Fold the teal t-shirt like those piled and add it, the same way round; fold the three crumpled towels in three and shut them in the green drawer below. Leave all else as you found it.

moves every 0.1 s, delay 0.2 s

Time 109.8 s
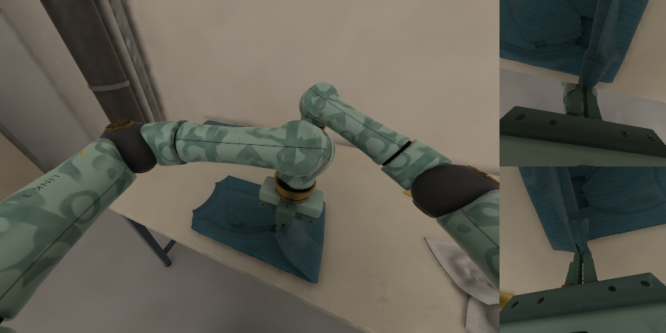C539 R541589354500600499408501540004e580550295 L519590302500600500592500460006e447540314 E507540

B513545500
B511538500
B508530500
B506520500
B503510500
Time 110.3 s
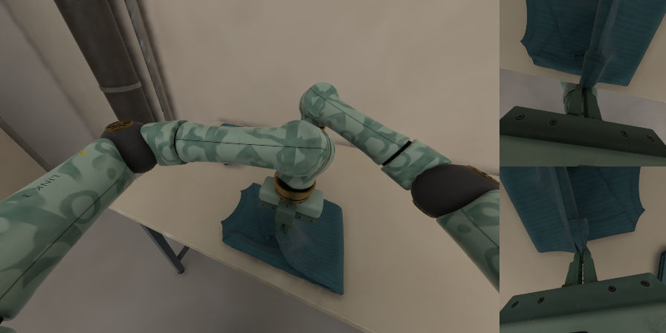C539 R542589354501600499408501540004e581550295 L519590302500600500592500460006e448540314 E507540

hold
hold
hold
hold
hold
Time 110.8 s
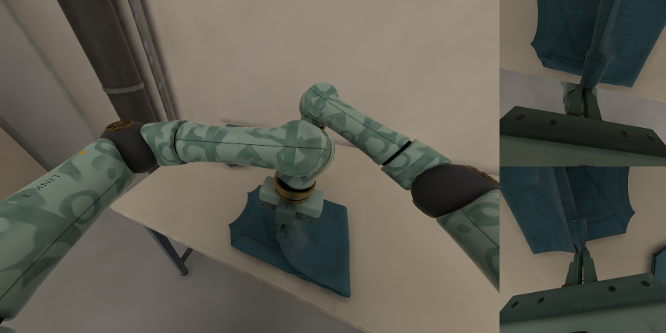C539 R541589354500600499408501540004e580550295 L518590302500600500592500460006e447540314 E507540

hold
hold
hold
hold
hold
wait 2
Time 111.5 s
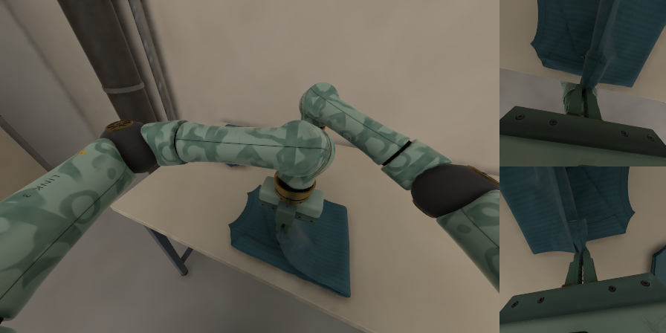C539 R541589354500600499408501540004e580550295 L518590302500600500592500460006e447540314 E507540

R498503500501500499500 L498503500
R495506501501500498500 L495506501500500499500
R492510502502500497500 L492510503499500497500
R489514504503500496500 L490514504499501497500
R487517504504500495500 L488517504499501497500
R487519505504500494500 L487518505498500496500
R486519505504500494500 L486519505498500496500
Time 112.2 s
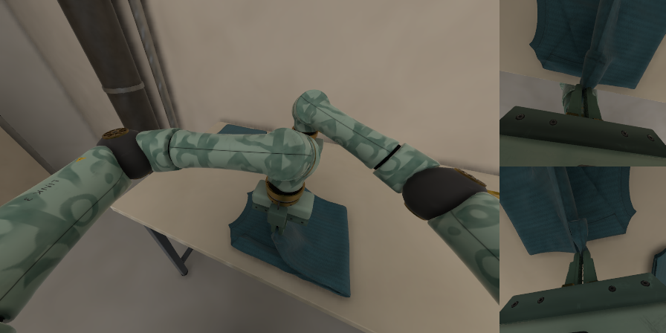C539 R539593355504600502408503540004e577553296 L516593303502600499592498460006e443545314 E507540

R486519505504500494500 L486519505499500496500e479525495
R486519505504499495500 L486519505499500496500
R486519505504499495500 L486520505498500496500
R486520505503499495500 L486520505498500496500
R485520505503499495500 L486520506498500495500
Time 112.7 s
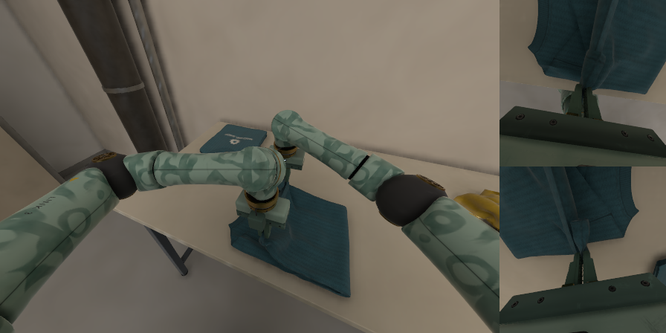C539 R531604358515598509409511540004e567558297 L508605306510599496591489460006e431558312 E507540

R485519505504499495500 L486520505499500495500
R486519505504499496500 L486520505499500496500
R487518505503499496500 L487518505498500496500
R488516505503500496500 L489516505498500496500
R490512504502500497500 L491513503499500497500
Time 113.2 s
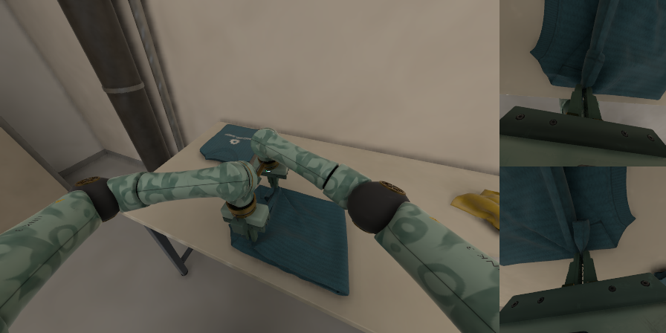C539 R523615361524596515410517539004e555561296 L501616310518598493590481460006e419569306 E507540

R493508502502499498500 L494509501500500498500e492511492
R497504501 L497504501500500499500
hold
hold
hold
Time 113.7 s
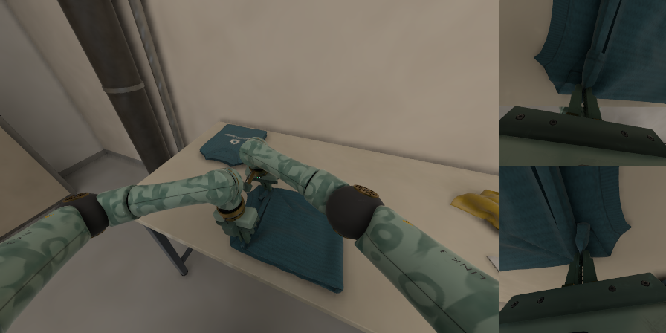C539 R519621363529594518410520539004e545562295 L496622311523597491589476461006e413575302 E507540

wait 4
R499501500500500500522 L499501499500500501520
R499502501501500501500 L499502500501500502500
R498504502503500502500 L497503501502500503500
R497504502504500503500 L496504501502500505500
R495504503504500504500 L494504502502500506500
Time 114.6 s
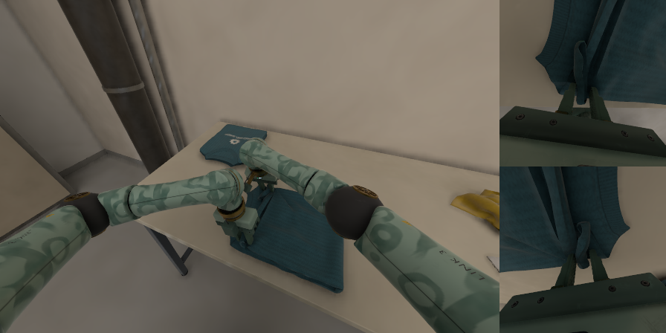C539 R519622364528594519410519540026e545562295 L496623311521597491589477461026e414575302 E507540

R493503504505499504500 L492503503503500507500
R491502505505499503500 L490502504503500507500
R488500505505500503500 L488501505502500506500
R485499505505500504500 L486500506502500505500
R485499506505500504500 L484499506502500505500
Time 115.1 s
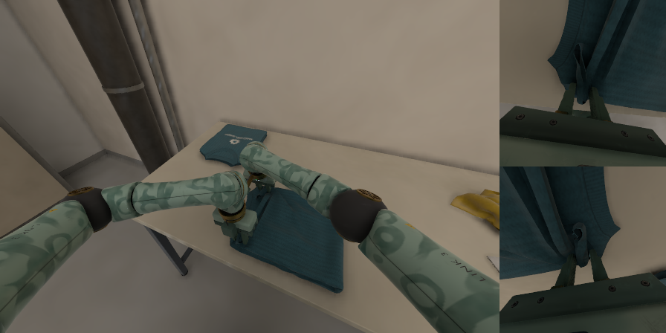C539 R515624366522594527409509540026e548565295 L492625313509599496591490460026e415572304 E507540

R487499505504500503500 L486499505502500505500
R489498504504500503500 L490498504502500505500
R493494502 L494494502
R496490500 L497489501
R497483500 L497483501
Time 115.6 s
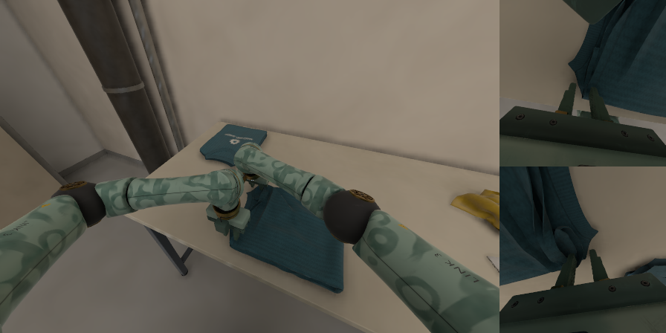C539 R508623369516592534409501541026e545564294 L485624316500600499592499460026e413569304 E507540

R497479500 L497480500
R498478499 L499478500
R499480499 L500479500
R500483499 L500482500
R500488499 L499487499e500494501
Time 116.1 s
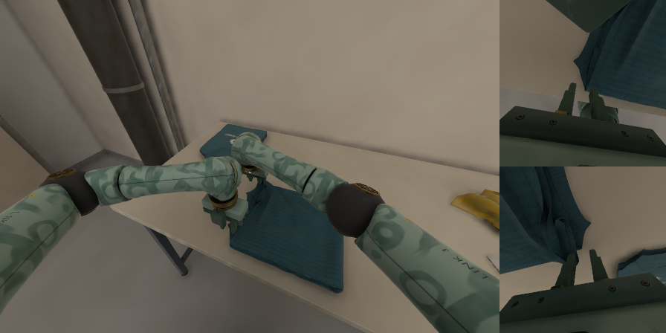C539 R506614369516592535409500541026e545561295 L484615317500600500592500460026e412562306 E507540

R500493499
L500498499
hold
hold
hold
hold
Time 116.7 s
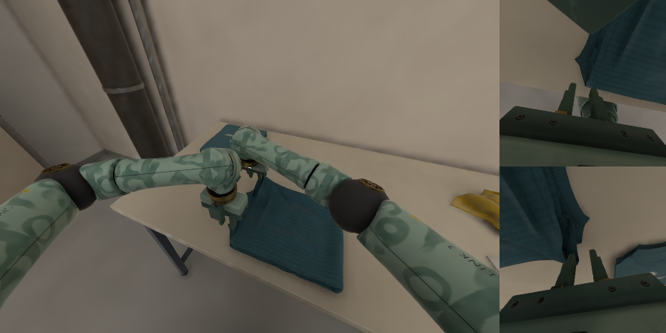C539 R507610369516592535409500541026e546559296 L484610317500600499592500460026e412559307 E507540

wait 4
R500504499
R501509499
R502514498
R502517498
R501518498
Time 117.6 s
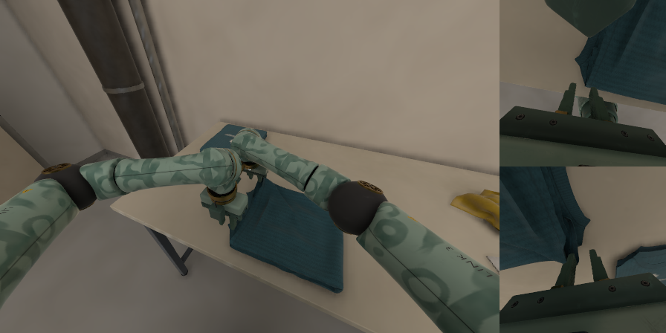C539 R507613369516592535409500541026e546560296 L484610317500600499592500460026e412559307 E507540

R500517498
R499513498
R496509497
R490506497
R484504497
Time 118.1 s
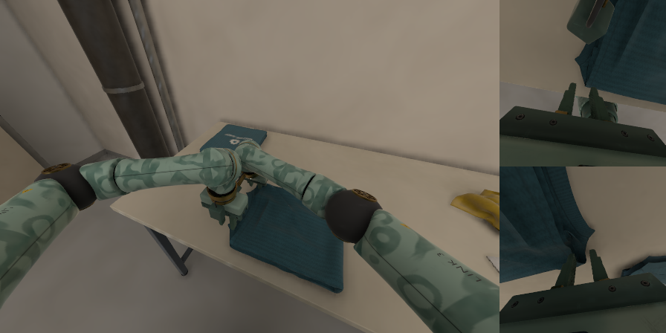C539 R507621368516592535409500541026e546564294 L484610317500600499592500460026e412559307 E507540

R482499499
R485494501
R490489502
R496486501
R501483501
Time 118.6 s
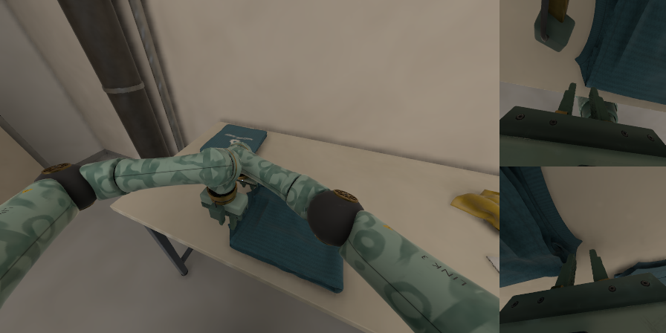C539 R499621367516592535409500541026e536563292 L484610317500600499592500460026e412559307 E507540

R503482501
R503485501
R503489501
R502494500
hold
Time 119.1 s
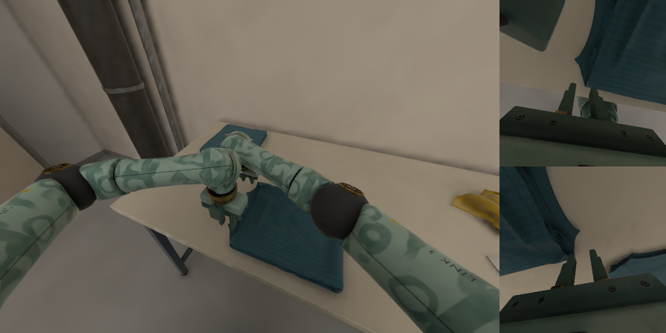C539 R499613368516592535409500541026e537559294 L484610317500600499592500460026e412559307 E507540

hold
hold
R502499499e505498502 L502500499 B501501501
R504499497 L504500497500501500500 B502503501
R507500496 L506499496 B503504502
R508500495 L507499495 B504506503
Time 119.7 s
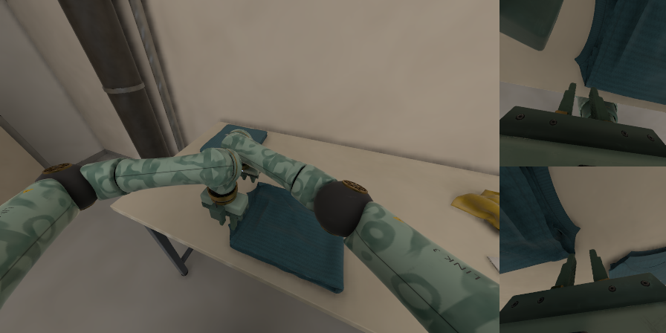C539 R500612368516592535409500541026e539559294 L484610317500600499592500460026e412559307 E507540

R511500493500501500500 L510500493 B505508504
R513500491 L511500492500501500500 B506509504
R515499491500501500500 L512500492 B508510505
R516499490500501500500 L514500491500501500500 B508511505
R517500489 L515500490500501500500 B508512506
